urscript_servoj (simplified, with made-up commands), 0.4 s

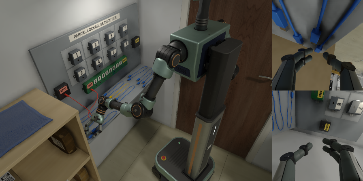R joints -30 11 131 2 -19 -8, 487 -243 1087, 99 8 -14, 11 27 96, 26, tips 0 -22 145, 12 21 147, -12 21 147. L joints 0 30 76 -15 -84 32, 374 620 848, -12 71 -70, -87 -41 -27, 27, tips 0 23 145, 12 -21 146, -12 -22 146. Torso joints 828. Base. Camera -457 916 1849, 59 -51 -62, -68 -73 -5
right: servoj([-0.5161, 0.1873, 2.2886, 0.0365, -0.3314, -0.1375])
right: rq_move(202)
right: set_thumb([0.000, -0.022, 0.145])
right: set_index([0.012, 0.021, 0.147])
right: set_middle([-0.012, 0.021, 0.147])
left: servoj([0.0061, 0.5318, 1.3270, -0.2622, -1.4610, 0.5632])
left: rq_move(201)
left: set_thumb([0.000, 0.023, 0.145])
left: set_index([0.012, -0.021, 0.146])
left: set_middle([-0.012, -0.022, 0.146])
set_torso([0.828])
set_base([0.000, 0.000, 0.0000])

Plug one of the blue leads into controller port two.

right: servoj([-0.5116, 0.1778, 2.2875, 0.0490, -0.3369, -0.1585])
right: rq_move(201)
right: set_thumb([0.000, -0.023, 0.145])
left: servoj([0.0220, 0.5113, 1.2632, -0.2870, -1.4023, 0.5654])
left: rq_move(220)
left: set_thumb([0.000, 0.017, 0.145])
left: set_index([0.012, -0.016, 0.146])
left: set_middle([-0.012, -0.017, 0.146])
set_base([0.000, 0.000, -0.0001])
